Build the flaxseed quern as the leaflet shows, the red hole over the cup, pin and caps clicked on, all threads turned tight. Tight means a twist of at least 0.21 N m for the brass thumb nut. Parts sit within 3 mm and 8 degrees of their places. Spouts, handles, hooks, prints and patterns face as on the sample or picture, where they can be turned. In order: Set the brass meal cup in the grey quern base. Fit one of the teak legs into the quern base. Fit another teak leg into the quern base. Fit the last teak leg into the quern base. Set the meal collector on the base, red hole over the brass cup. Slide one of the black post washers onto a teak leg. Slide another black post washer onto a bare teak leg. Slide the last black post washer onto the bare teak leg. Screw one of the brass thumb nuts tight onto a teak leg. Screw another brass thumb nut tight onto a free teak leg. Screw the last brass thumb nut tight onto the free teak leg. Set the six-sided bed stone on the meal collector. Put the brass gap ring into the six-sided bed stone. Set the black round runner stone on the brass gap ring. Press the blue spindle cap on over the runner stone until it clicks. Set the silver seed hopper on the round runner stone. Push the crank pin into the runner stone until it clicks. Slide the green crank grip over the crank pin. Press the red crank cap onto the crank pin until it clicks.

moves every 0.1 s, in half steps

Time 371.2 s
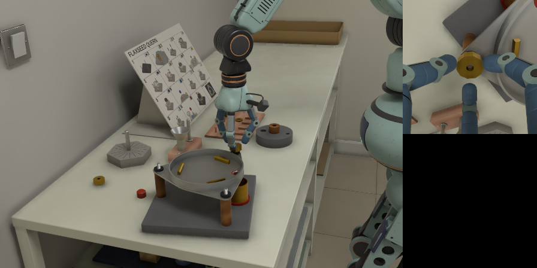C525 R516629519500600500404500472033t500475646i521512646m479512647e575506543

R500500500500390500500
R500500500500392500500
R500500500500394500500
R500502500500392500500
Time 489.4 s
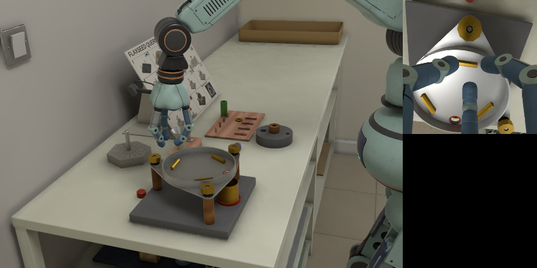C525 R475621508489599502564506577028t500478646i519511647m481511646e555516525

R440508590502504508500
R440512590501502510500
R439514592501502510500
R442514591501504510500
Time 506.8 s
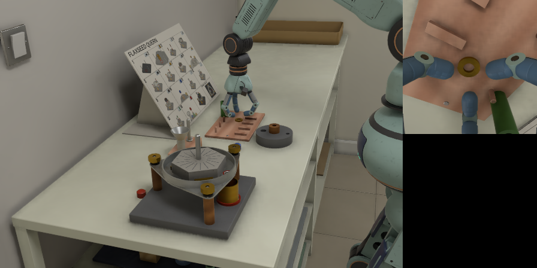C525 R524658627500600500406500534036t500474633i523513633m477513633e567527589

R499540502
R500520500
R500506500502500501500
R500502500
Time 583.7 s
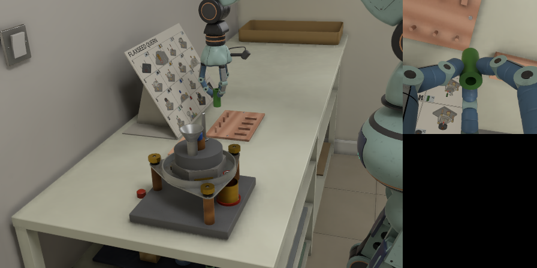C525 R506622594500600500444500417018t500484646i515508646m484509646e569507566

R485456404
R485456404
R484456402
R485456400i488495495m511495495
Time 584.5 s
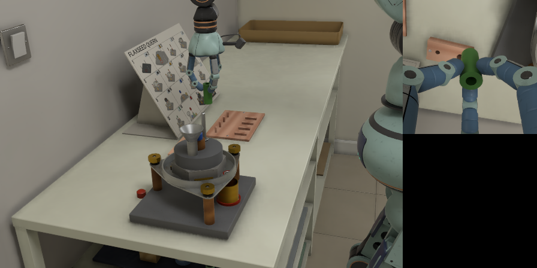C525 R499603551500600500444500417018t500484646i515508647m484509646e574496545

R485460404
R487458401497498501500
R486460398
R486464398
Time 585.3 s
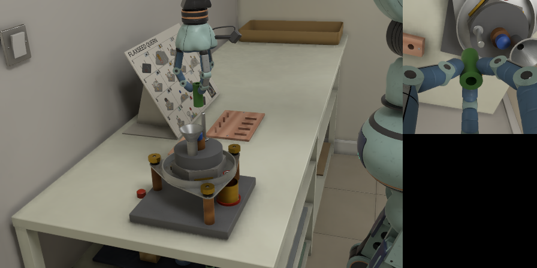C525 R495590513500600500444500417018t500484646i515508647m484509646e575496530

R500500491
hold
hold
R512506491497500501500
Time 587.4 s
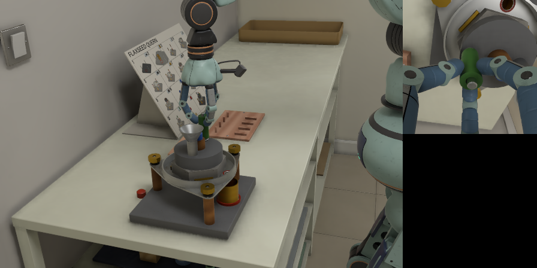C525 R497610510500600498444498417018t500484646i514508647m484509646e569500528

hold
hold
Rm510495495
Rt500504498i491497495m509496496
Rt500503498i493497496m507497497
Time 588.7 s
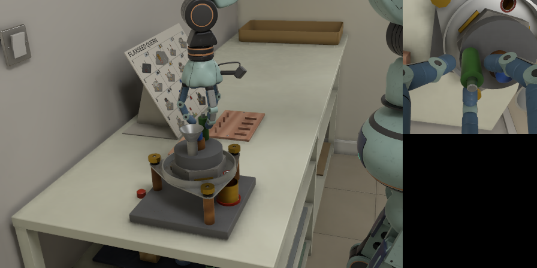C525 R497610510500600498444498417036t500474646i523513647m478513647e569500528

hold
R500496500
R500476500
R500454500
R500440500
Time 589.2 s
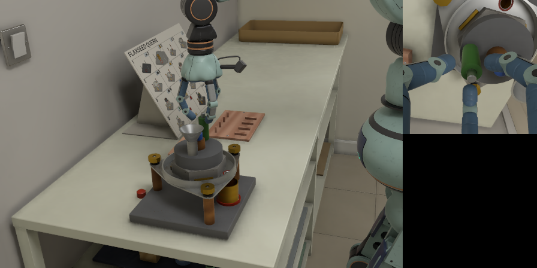C525 R497607510500600498444498417036t500474646i523513647m478513647e571499528

R500438500
R500450500
R500466500
R500484500
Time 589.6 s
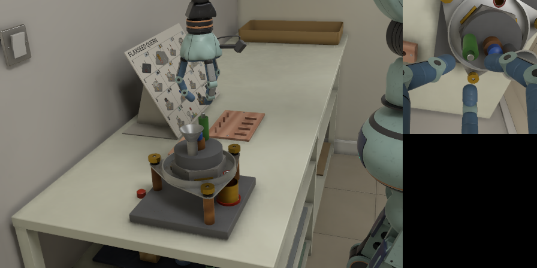C525 R497594510500600498444498417036t500474646i523513647m478513647e575495529

hold
hold
hold
B500502500
B500507500
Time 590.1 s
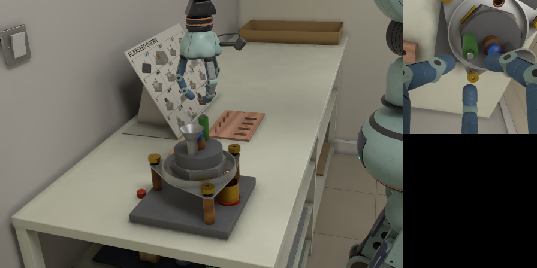C525 R497594510500600498444498417036t500474646i523513647m478513647e575495529

B500513500
B500518500
B500522500
B501526500
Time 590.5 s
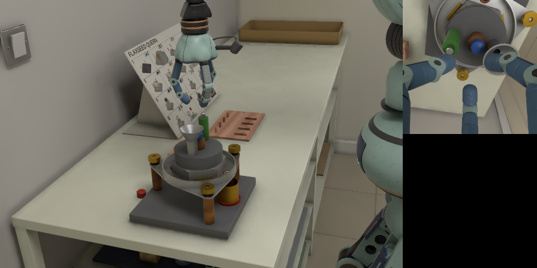C525 R495594503500600498444498417036t500474646i523513647m478513647e573495522

B501530501
B500533501
B500534500
B500536500
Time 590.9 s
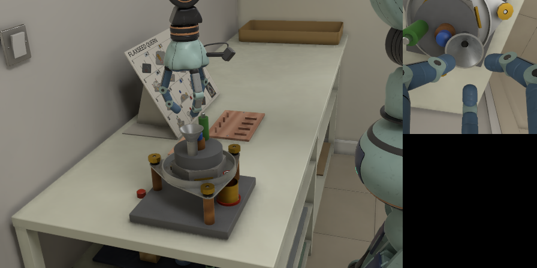C525 R490594490500600498444498417036t500474646i523513647m478513647e568495509

B501537500
B501536500
B500535500
B500533501
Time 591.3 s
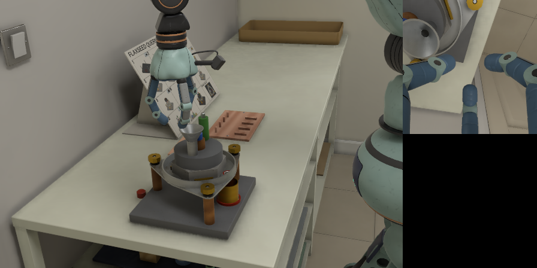C525 R484594473500600498444498417036t500474646i523513647m478513647e562495494

B500531501
B501528500
B501524500
B500520500
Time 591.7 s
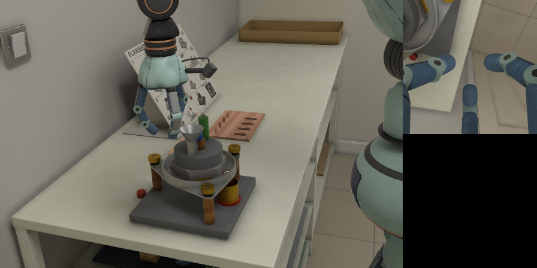C525 R479594462500600498445498417036t500474646i523513647m478513647e558495482

B500515500
B500510500
B500505500
hold
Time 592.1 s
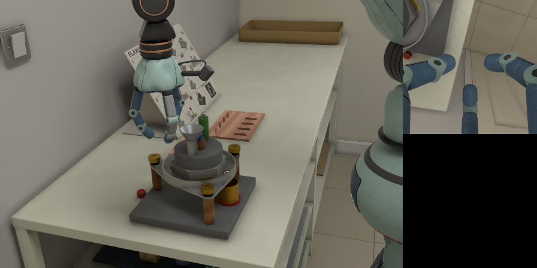C525 R478594458500600498444498417036t500474646i523513647m478513647e556495477

hold
hold
hold
R500500500500508500500
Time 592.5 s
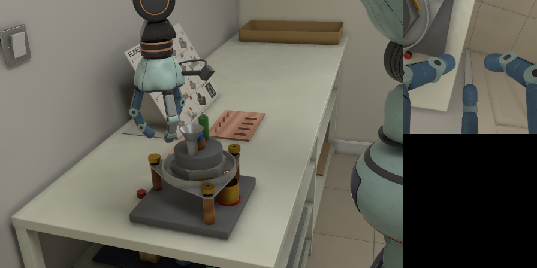C525 R478594459500600498444498417036t500474646i523513647m478513647e556495478

R500500500500546500500
R500500500499588497500
R500500500499606497500
R495502504499604497500
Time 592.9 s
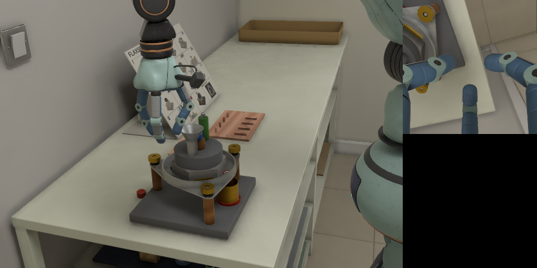C525 R478594459500600498406499467036t500474646i523513647m478513647e556495477

R476506530500576496500
R457514556498546495500
R449530563498534495500
R452542558498534495500
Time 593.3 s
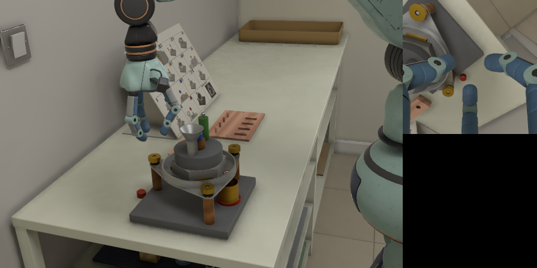C525 R471597468503600497400503501036t500474646i523513647m478513647e549501481

R457550552500536496500
R461552549500538496500
R462552547500538496500
R462552547501538494500
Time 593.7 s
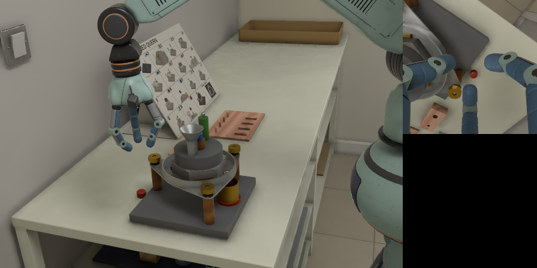C525 R461610481506600495406508532036t500474646i523513647m478513647e539512485

R466554545501536494500
R469554542501536494500
R471554543501538494500
R474554543503538495500
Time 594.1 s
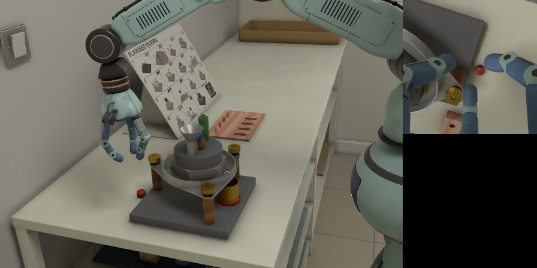C525 R454622490511599494419512558036t500474646i523513647m478513647e530525490

R477554542503536495500
R480554539503536495500
R482554540504536493500
R486554541504538493500
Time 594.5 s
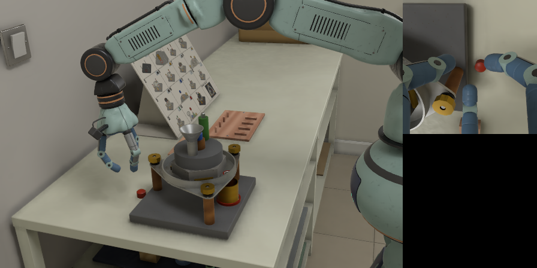C525 R451632498514599493436514576036t500474646i523513647m478513647e523539495

R491554541504538493500
R495554538504536493500
R503554536504536493500
R511550534504536493500
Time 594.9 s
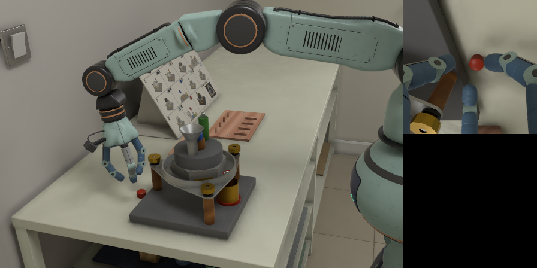C525 R450646507517598491464515592036t500474646i523513647m478513647e520553500

R518544529503528495500
R521534523502516497500
R514516512503508499500
R505504503
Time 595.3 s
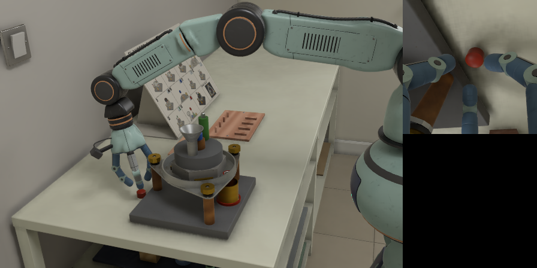C525 R454651511519598490475514596036t500474646i523513647m478513647e521555503

hold
hold
R500526500500498500500
R501548503
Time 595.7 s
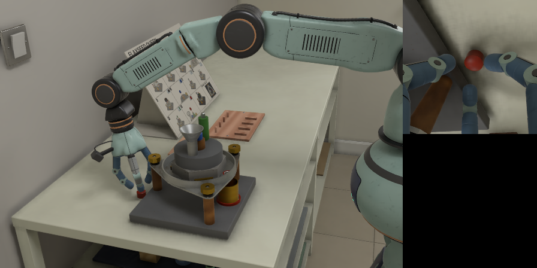C525 R454655511519598491475514596036t500474646i523513647m478513647e520556503

R501542503
R499522502
hold
hold
hold
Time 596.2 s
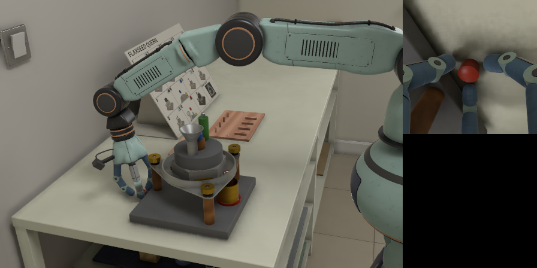C525 R453659512518598491475513596035t500474646i522512646m478513647e520560503

Rt500505500i496498501m505497500
Rt500503500i500500501m502499499
Rt500504499i495497499m506496498
Rt500506498i492496497m509495496
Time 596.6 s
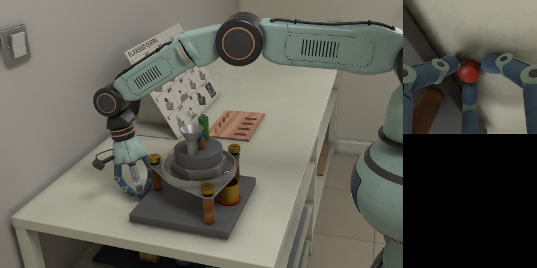C525 R454659512518598491475513596027t500478646i518511646m482510646e520560503

hold
Ri495497498
Ri497498499m503498499
hold
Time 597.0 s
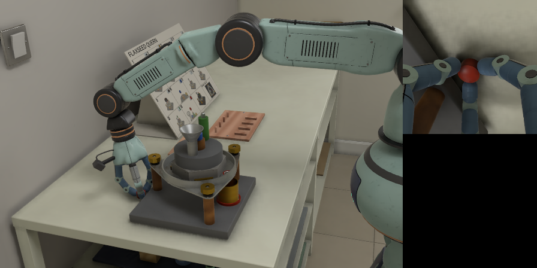C525 R454660512518598491475514596021t500480645i516509645m485509645e520561503

hold
Rm504497499
Ri496498498
Rm504497498
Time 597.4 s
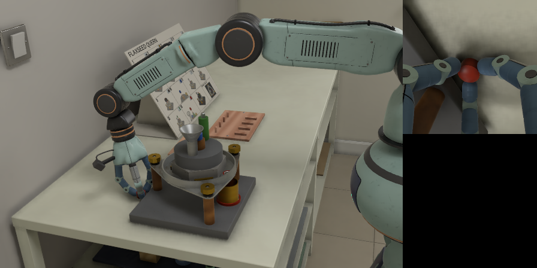C525 R454660512518598491475514596021t500480645i516509645m485509645e520561503

R500498500
R500488500t500504499
R500476500m504497498
R500474500
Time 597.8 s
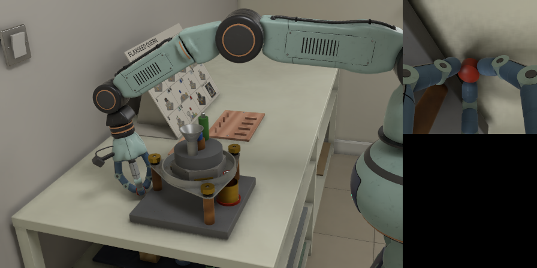C525 R454656512518598491475514596020t500480646i515509645m485509645e520558503

R500478500
hold
hold
R500500500
hold
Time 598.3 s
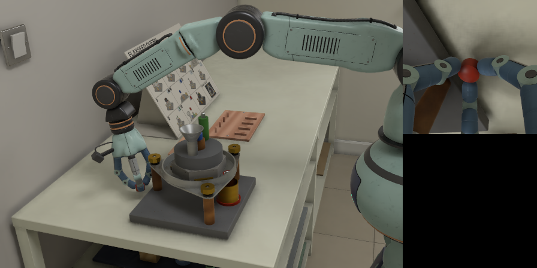C525 R454654512518598491475514596020t500480646i515509645m485509645e520556503

R498494499
R489460499500498500500
R483420497498496499500
R493402501498494499500
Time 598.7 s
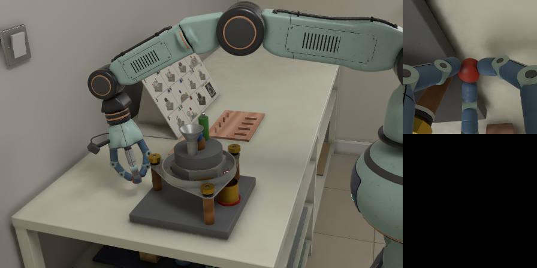C525 R452645511519598491473514595020t500480646i515509645m485509645e521554503

R508400507498492499500
R519400511498492499500
R528404511499494497500
R538408510501494498500
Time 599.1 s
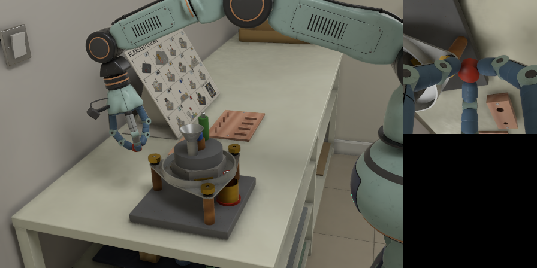C525 R455624513520598491468515594020t500480646i515509645m485509645e525538503

R548410509500494500500
R561418506498492499500
R570428507499492497500
R580438504499494497500
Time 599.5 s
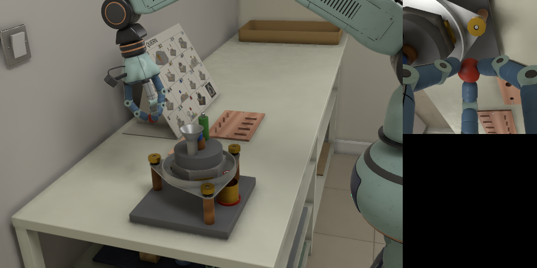C525 R468605515520598492463515592020t500480646i515509645m485509645e537517503

R588454499499494497500
R596470496499492497500
R595486494499494497500
R580498492498496499500
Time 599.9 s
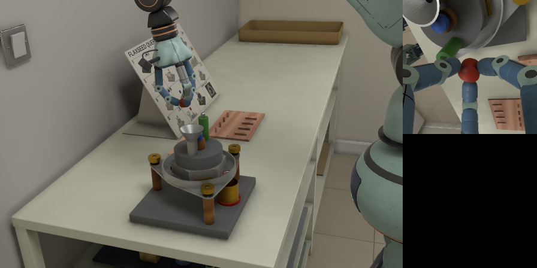C525 R488598515521597492459516590020t500480646i515509645m485509645e552500501

R558504494
R530504496499498497500
hold
hold
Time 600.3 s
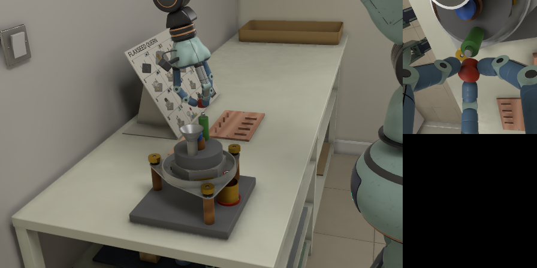C525 R496599514522597492458517589020t500480646i515509645m485509645e557496500

hold
R496504486
R496508475500502500500
R499512481
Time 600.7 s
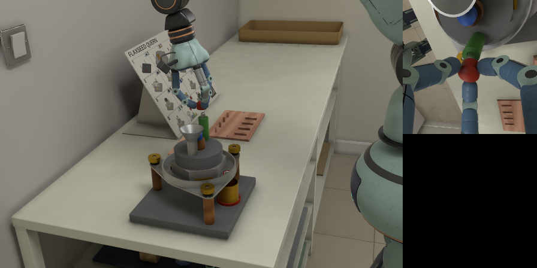C525 R495599512522597492458517589020t500480646i515509645m485509645e556496499

R502512497
R504512505
R504512505
R502512501
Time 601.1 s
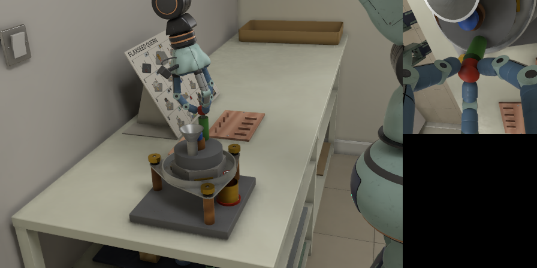C525 R496602511522597492458517589020t500480646i515509645m485509645e556497499

R501512498
hold
R500502500
hold
hold
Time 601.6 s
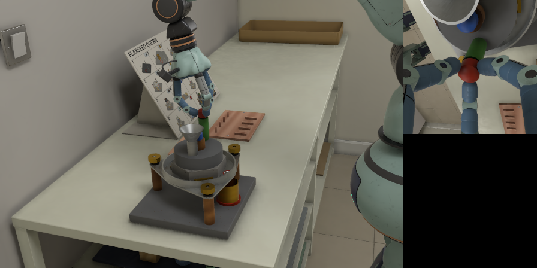C525 R496604511522597492458517589020t500480646i515509645m485509645e555497499

Rt500502499i498499500m502499499
Rt500501500i499500500m501500500
Rt500498500i502501500m498501500
Rt500496500i503502500m497502500
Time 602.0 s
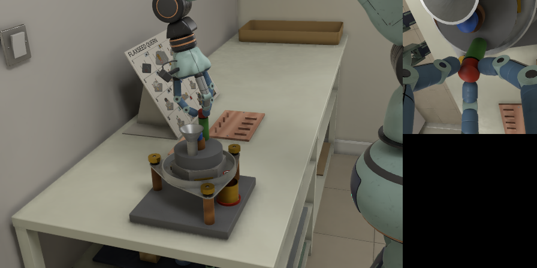C525 R496604511522597492458517589023t500479646i516510645m484510645e555497499

hold
Rm497501500
Rt500498501i503501501m497502501
Ri503502501m496502501
Rt500498500i503502501
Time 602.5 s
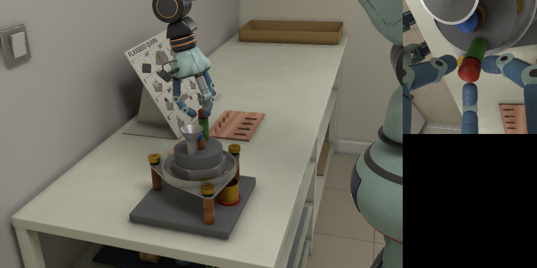C525 R496604511522597492458517589031t500475646i520511646m480512646e555497499

Rt500499500m498501501
R500500500503500506500
R501498498506500517500
R505496496509500525500i501500500
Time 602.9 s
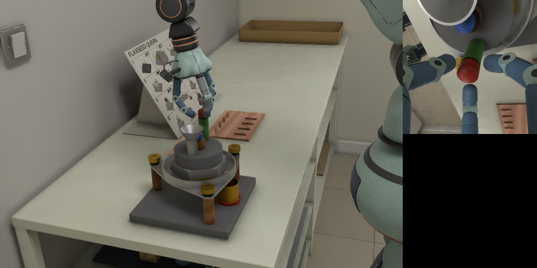C525 R496604511516599494458512590035t500474646i522513646m478513647e558495498

R506496497509500528500
R504490497508500523500
R501480498505500512500
R500480500503500504500
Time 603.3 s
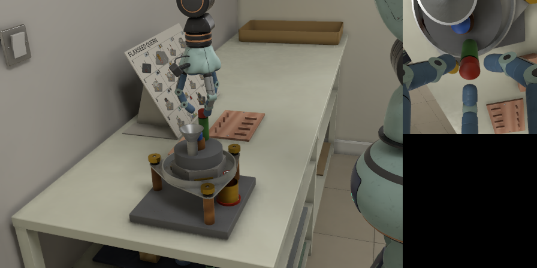C525 R496602510501600499456501590035t500474646i522513646m478513647e567489496

hold
R500498500
Rt500506500i495498500m505497500
Rt500512500i490495500m510494500
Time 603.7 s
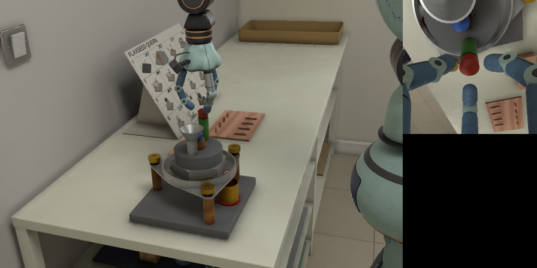C525 R496600510500600500456500590035t500474646i522513646m478513647e568489496

Rt500512500i490494500m510494500
Rt500510500i490494500m509495500
Rt500508497i490494495m511494495
Rt500503500i497498500m503498500
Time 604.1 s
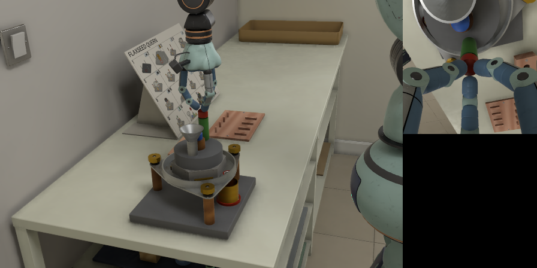C525 R496600510500600500456500590007t500489646i510506646m490506646e568489496

Rt500508496i490494494m511494494
Rt500516491i481489487m519489486
Rt500502499i498499499m503498498
Rt500499501i500501501m500500501
R500502500t500496502i504503503m496502503
R500510500t500501500i499500500m501499500
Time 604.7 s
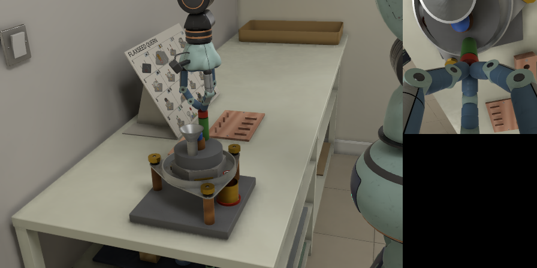C525 R496600510500600500456500590001t500491645i507504645m493504645e567489496

R500520500t500499501i501501501m498501501
R500528500m497502502
R498534499t500499501i501501501m496503503
R498538499t500498501
